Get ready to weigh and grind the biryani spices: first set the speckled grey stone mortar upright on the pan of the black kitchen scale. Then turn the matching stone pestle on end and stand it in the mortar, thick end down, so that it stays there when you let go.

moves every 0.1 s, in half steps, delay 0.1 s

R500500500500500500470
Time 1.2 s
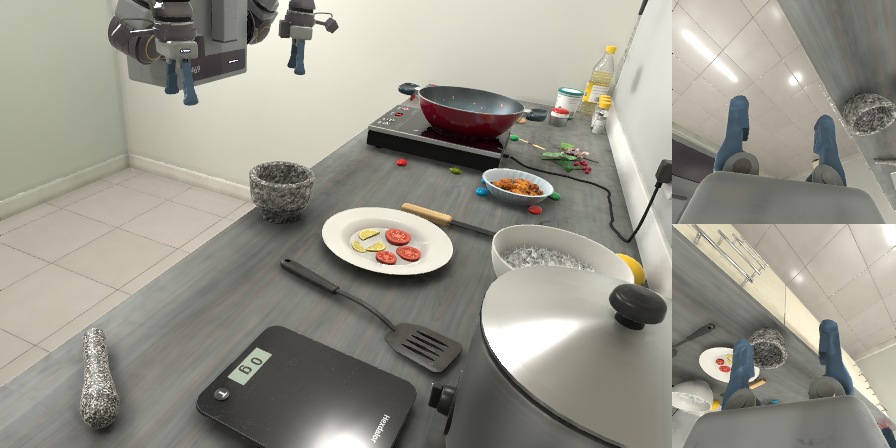C529 R437561466504600500440503580072e425485524 L483560543497600496526497403072e477492605

R507504504501500498500
R519512508501500496500
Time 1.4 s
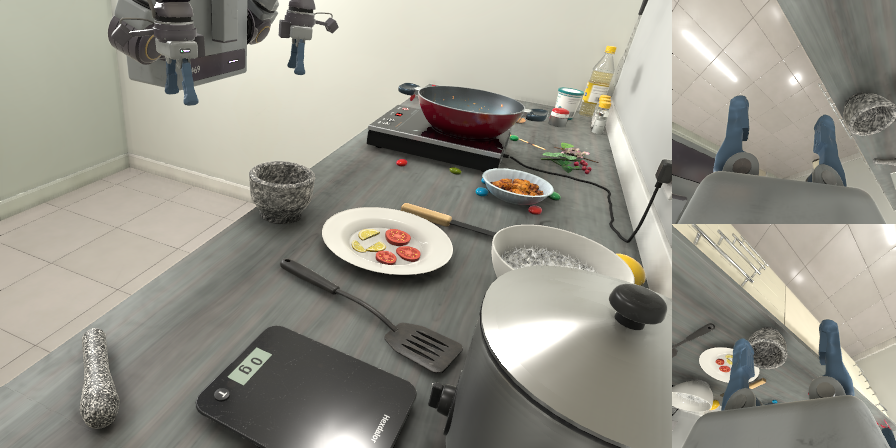C529 R437561466504600500440503580072e425485524 L483560543497600496526497403072e477492605

R537524518502500491500
R555536527503500487500
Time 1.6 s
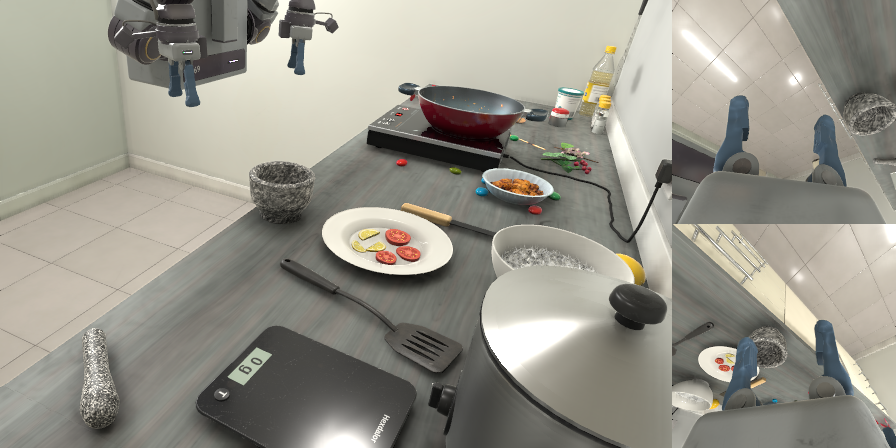C529 R438562467505600500440503580059e425485524 L483560543497600496526497403072e477492605

R576548536504500483500
R593560545504500480500
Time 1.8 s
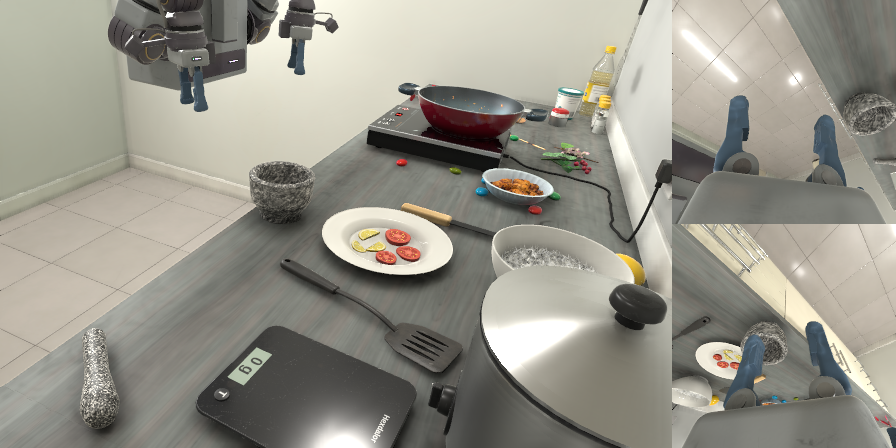C529 R443565469509600501440505580043e425485524 L483560543497600496526497403072e477492605

R605570549503500477500
R606578550503500474500
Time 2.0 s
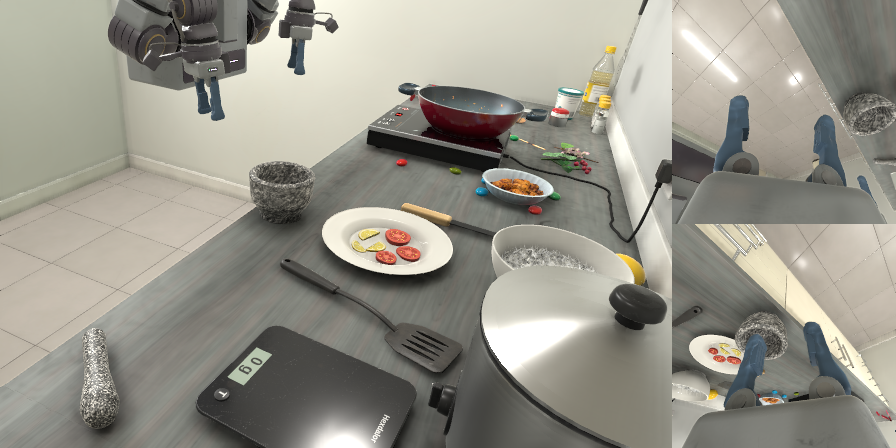C529 R451570472514599502440507580042e427486523 L483560543498600496526497403072e477492605

R598580544503500474500
R583578537505500475500
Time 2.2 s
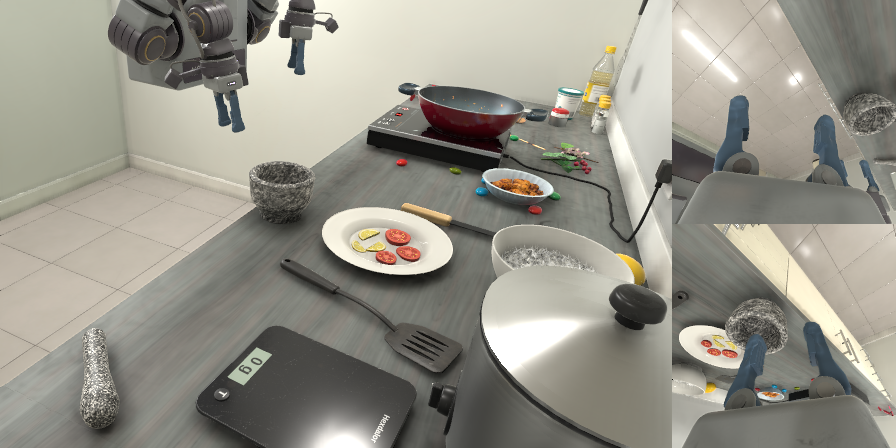C529 R459577476520598503441510580042e430488522 L483560543498600496526497403072e477492605

R562568525504500480500
R541556516503500484500e536526475
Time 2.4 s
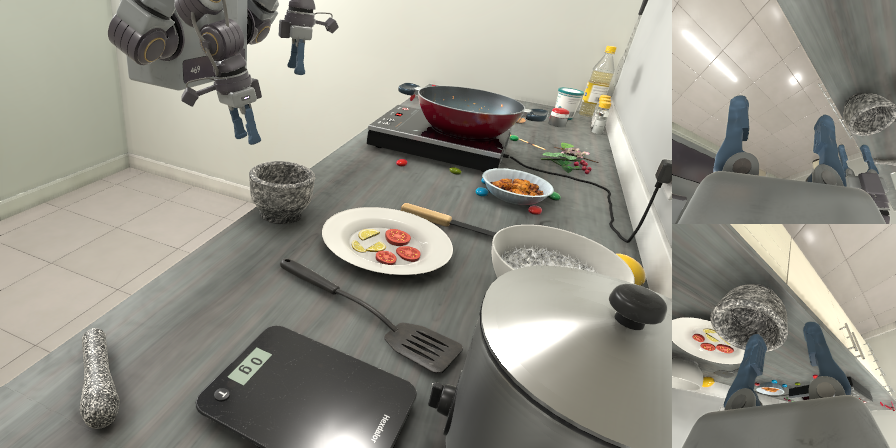C529 R466583479527596504441513580042e434490519 L483560543498600496526497403072e477492605

R524538509
R512522504
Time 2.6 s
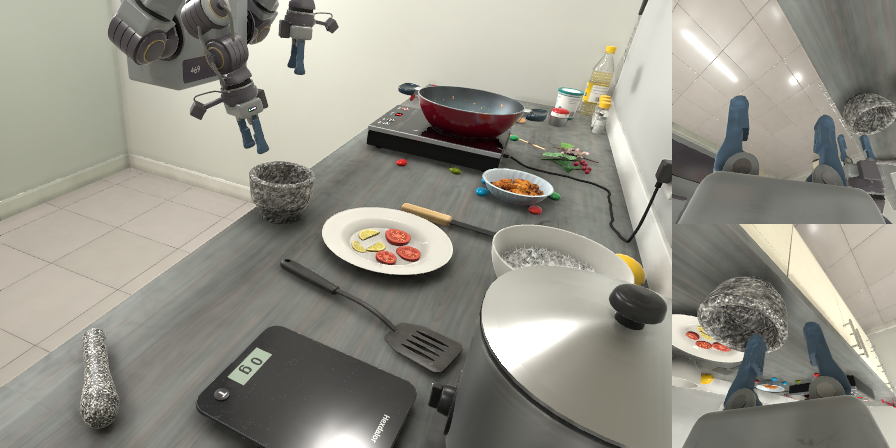C529 R469587480530595505442515580042e437492517 L483560543498600496526497403072e477492605

hold
hold
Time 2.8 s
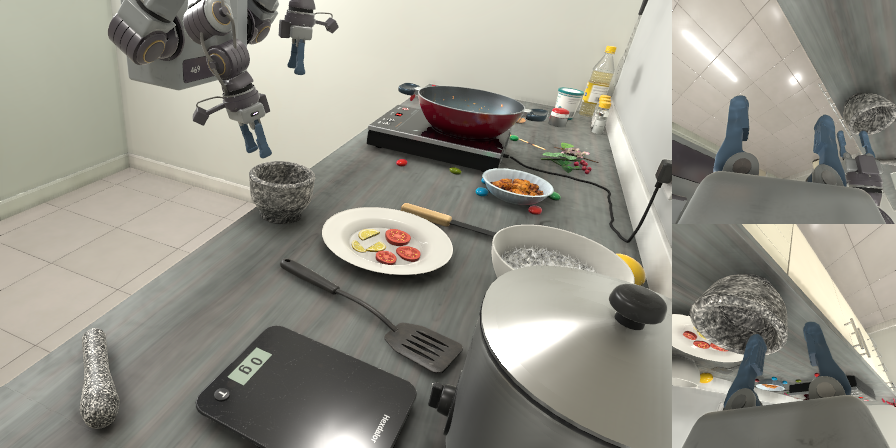C529 R470589481532595505442515580042e439493516 L483560543498600496526497403072e477492605

hold
R500502500
R504510498
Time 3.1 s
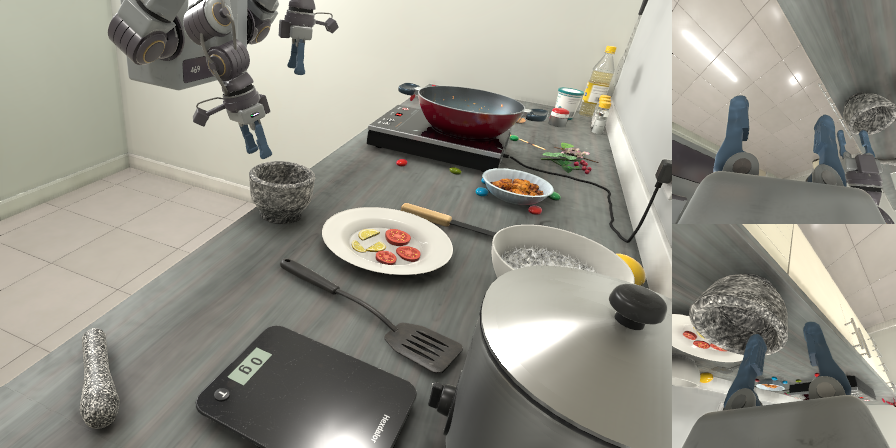C529 R470589481532595505442515580042e439494516 L483560543497600496526497403072e477492605

R510522498501500498500
R517538495
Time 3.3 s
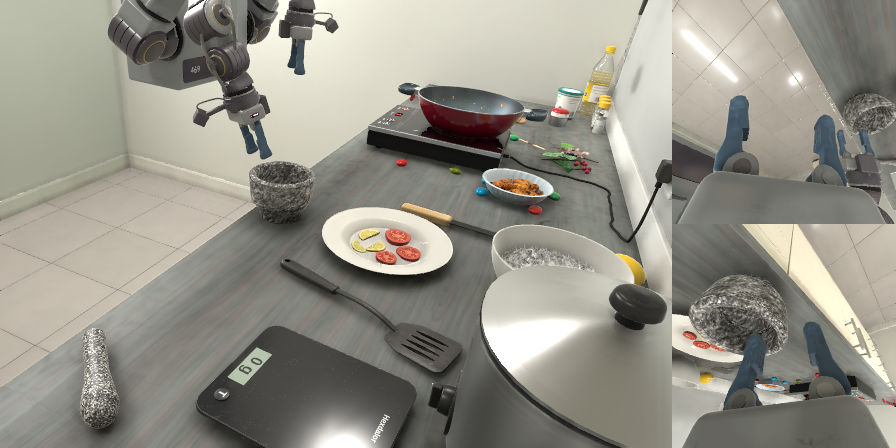C529 R470590481532595505442515580042e440494516 L483560543497600496526497403072e477492605

R519550495
R520554498
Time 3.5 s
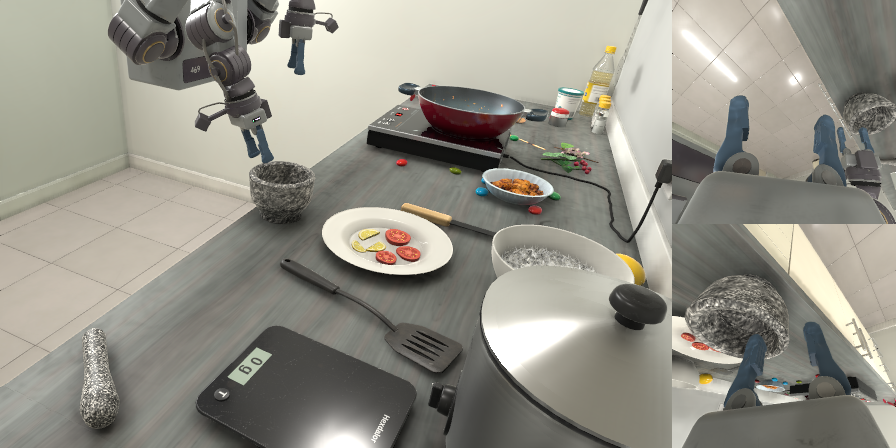C529 R472592480532595505442515580042e441495514 L483560543497600496526496403072e477492605

R517552501498500499460
R514542501498500499460
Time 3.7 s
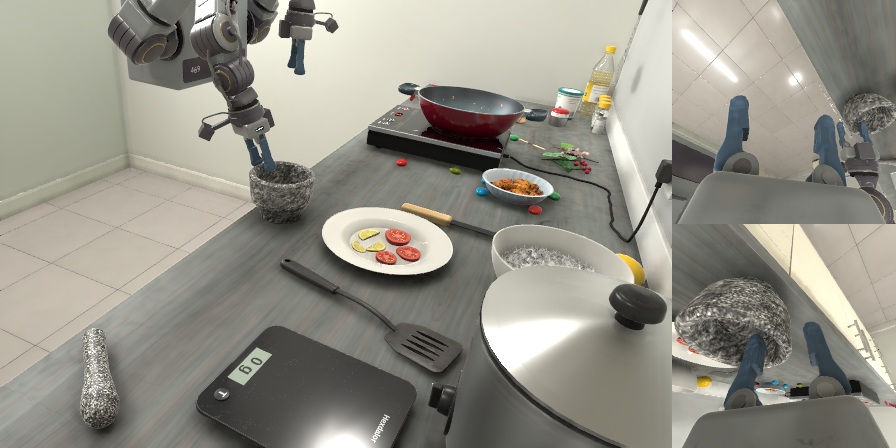C529 R473597480532595505442515580042e444498512 L483560543498600496526496403072e477492605

R512532502498500499460
R507520501
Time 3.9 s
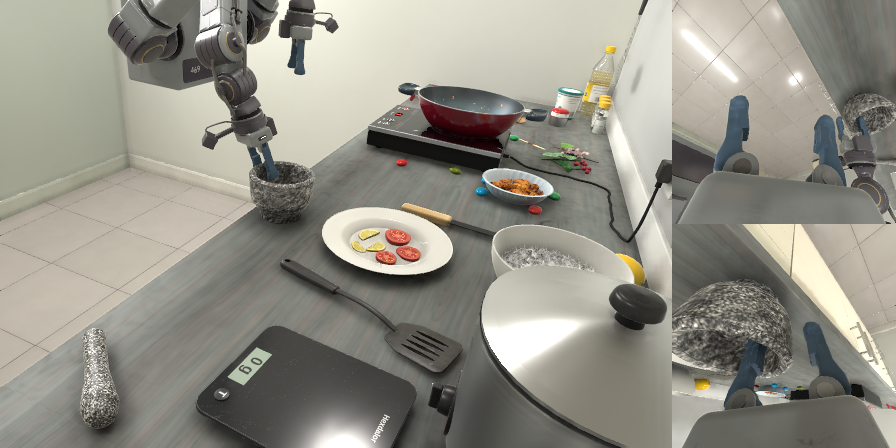C529 R475601480532594505442516580042e446501510 L483560543498600496526497403072e477492605

R504510501500500500464
hold
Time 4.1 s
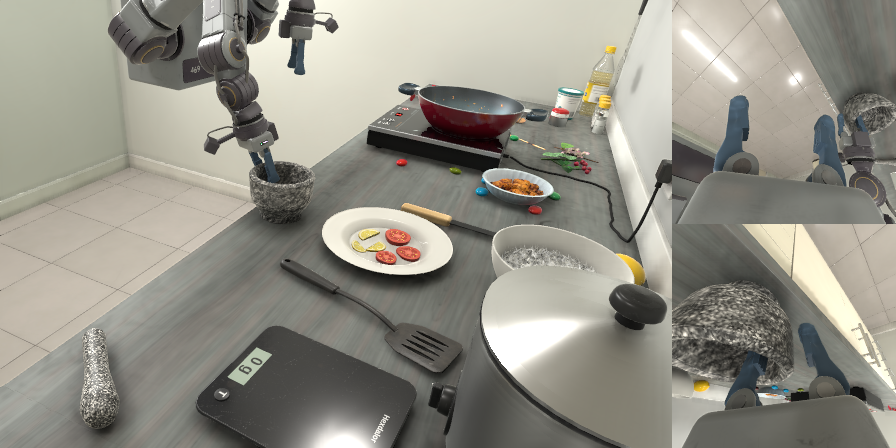C529 R475603480533594505442516580028e447502510 L483560543498600496526497403072e477492605

hold
hold
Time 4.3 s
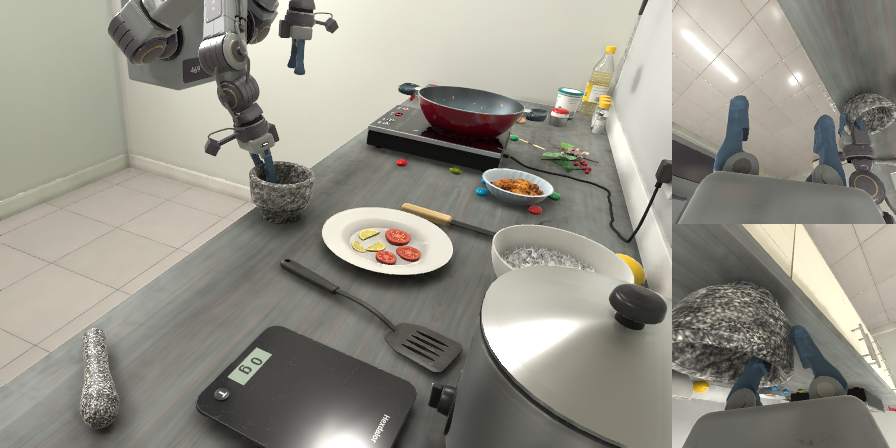C529 R476603480533594505442516580014e447502509 L483560543497600496526497403072e477492605

hold
hold
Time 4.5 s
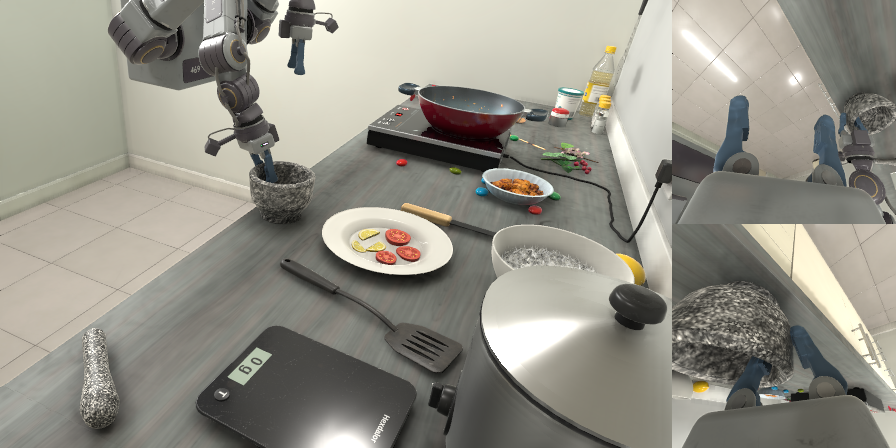C529 R476603480533594505442516580013e447502510 L483560543497600496526497403072e477492605

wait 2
R500492500
R500486500498500499500
R501472498
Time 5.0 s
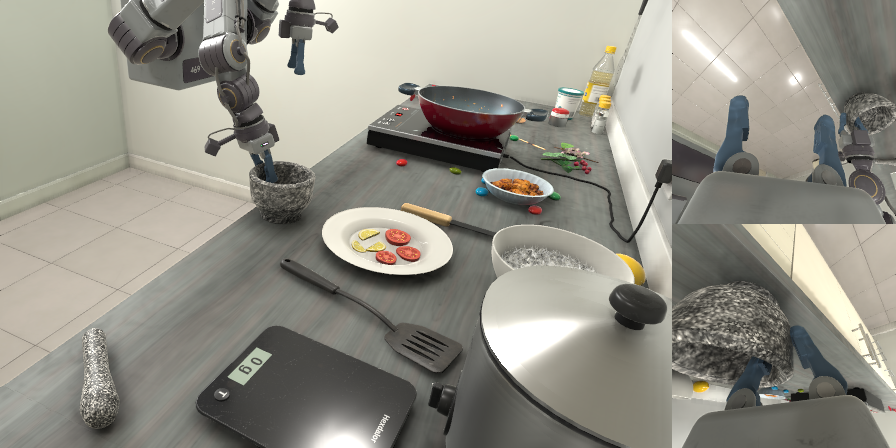C529 R476603480533594505442516580013e447502510 L483560543497600496526497403072e477492605

R501460496495498496500
R505446491494498495500e464462512
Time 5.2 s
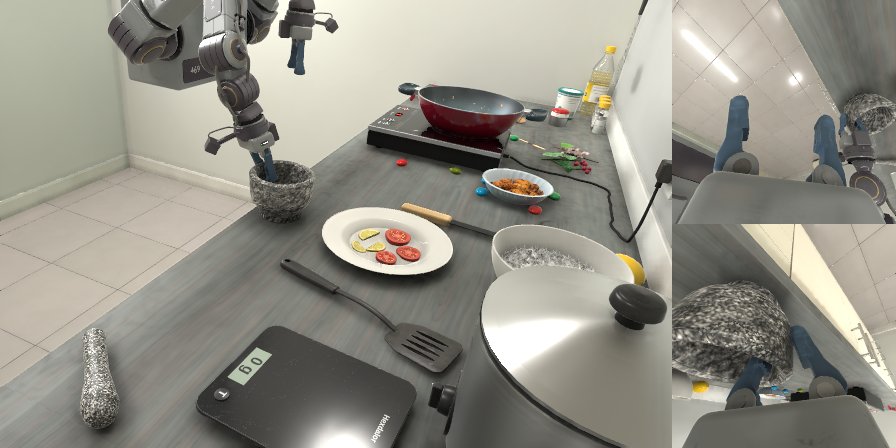C529 R475602481532595505442515580014e447502510 L483560544497600496526497403072e477492605

R509438486492500494500
R513432477491500492500
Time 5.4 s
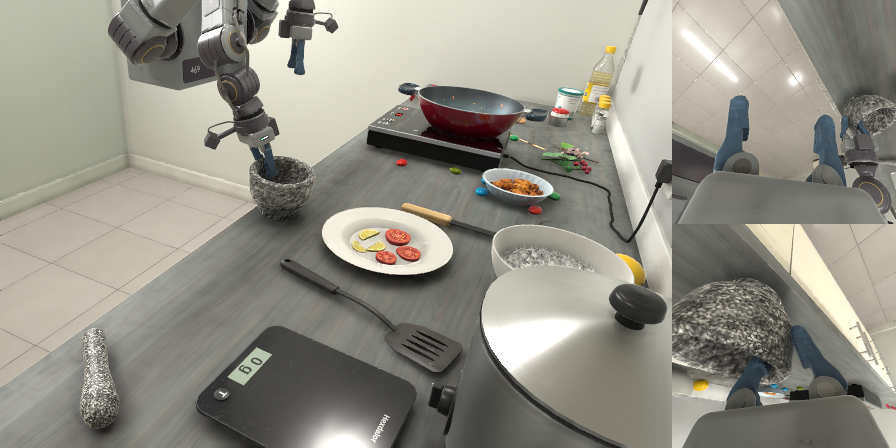C529 R475599480532595505442515580014e445499511 L483560544497600496526497403072e477492605

R516424471489500491500
R516432471
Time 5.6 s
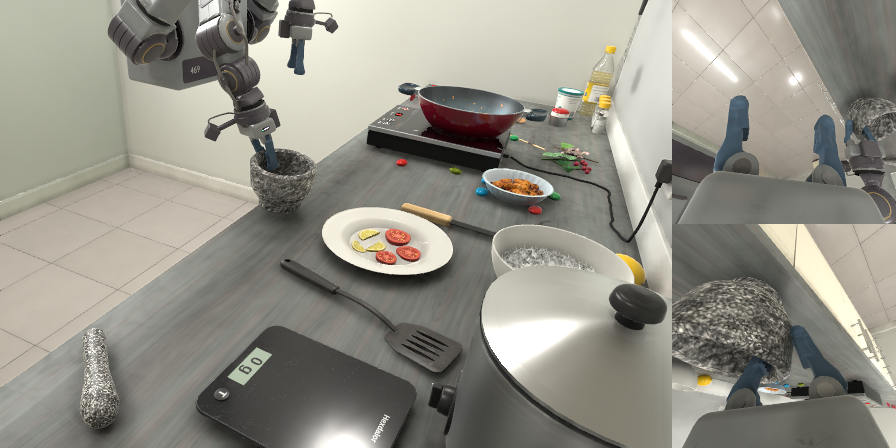C529 R476594479533594504442517580014e442496511 L483560544497600496526497403072e477492605

R513446475491500492500
R510466482
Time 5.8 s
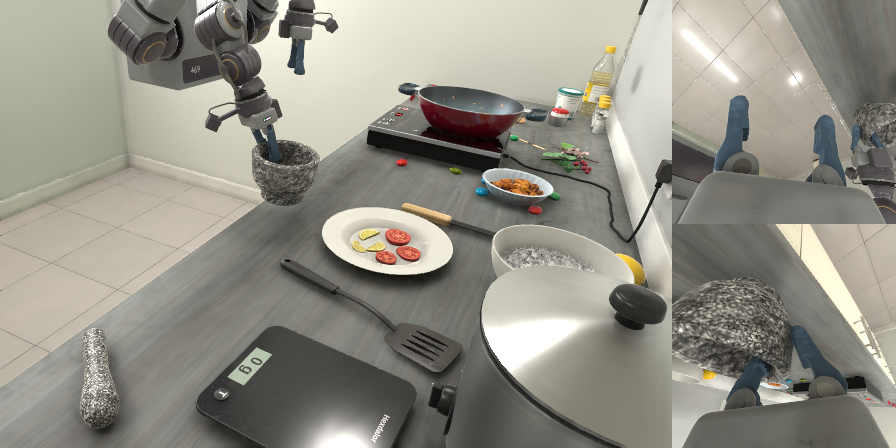C529 R477589477534594502442519579014e439494512 L483560544497600496526497403072e477492605

hold
hold
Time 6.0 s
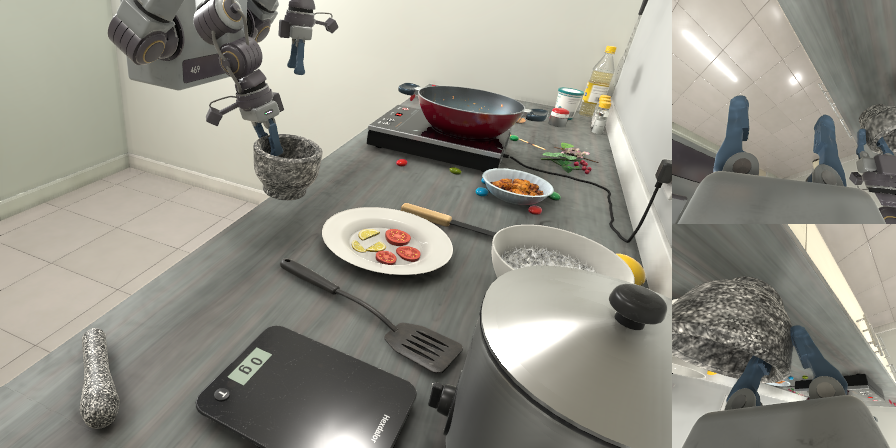C529 R478586475535594501442520579014e438493513 L483560544497600496526497403072e477492605

hold
hold
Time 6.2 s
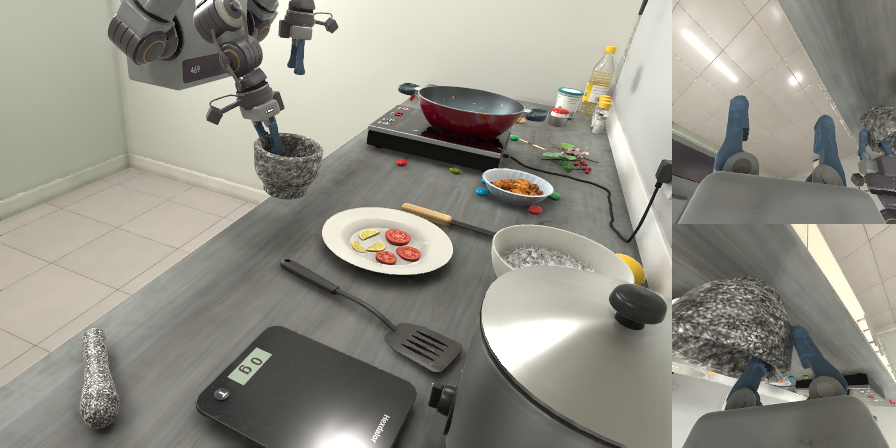C529 R478586475535594501442521579014e438493512 L483560544497600496526497403072e477492605

B501498500
B504490500
B507479500
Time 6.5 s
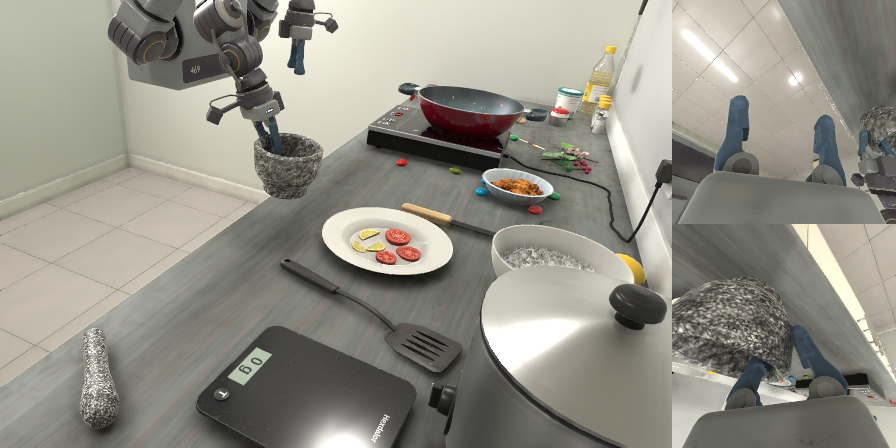C529 R478586475535594501442521579014e438493512 L483560544497600496526497403072e477492605

B511468500
B514459500
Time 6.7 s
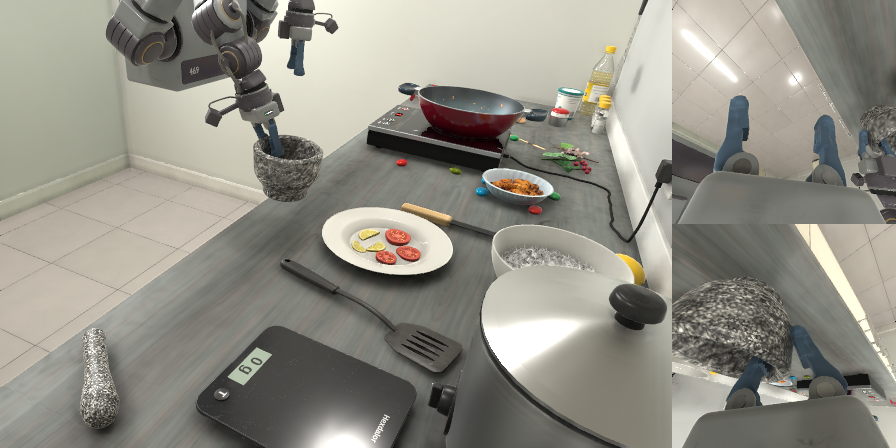C529 R478586471535594501442520579014e437493508 L483560540497600496526497403072e477492601

B517452500
B520446500
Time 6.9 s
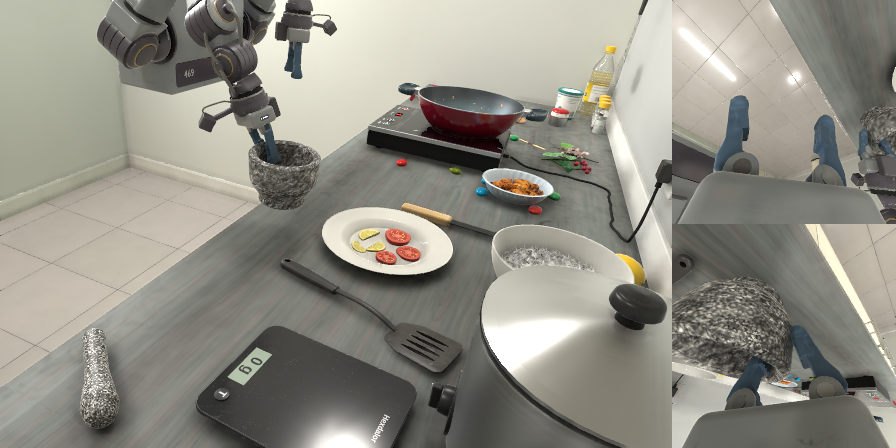C529 R477586462535594501442521579014e437493499 L482560530497600496526497403072e476492591

R501492496494500495500 B521442500
B522439501
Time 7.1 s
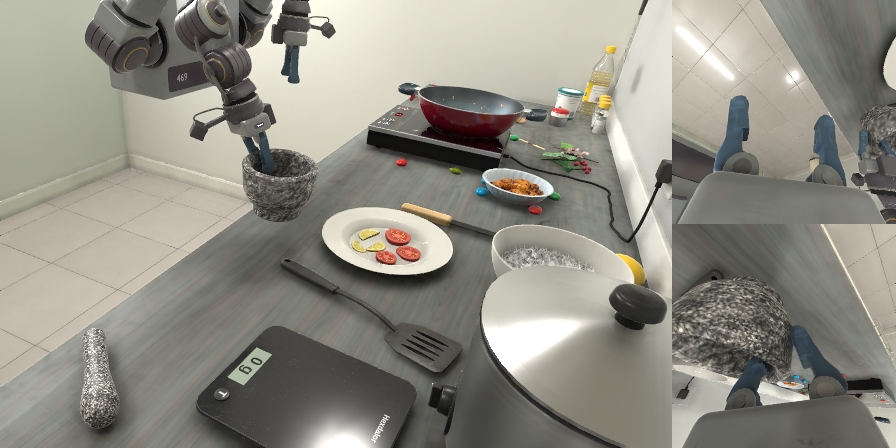C529 R476586449535594501442520579014e436493486 L481560518497600496526497403072e475492579

R500492497494500495500 B522439501
B521441500
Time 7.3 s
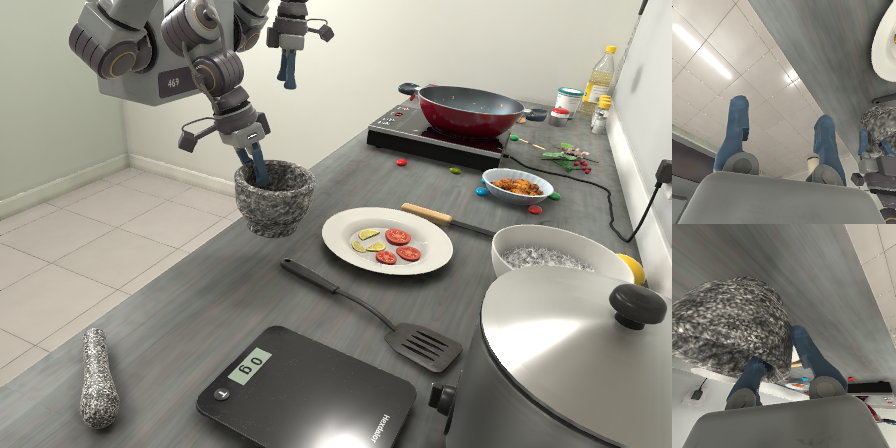C529 R476586435536593501442521579014e435493472 L480560503497600496526497403072e474492565

B520444500
B518450500
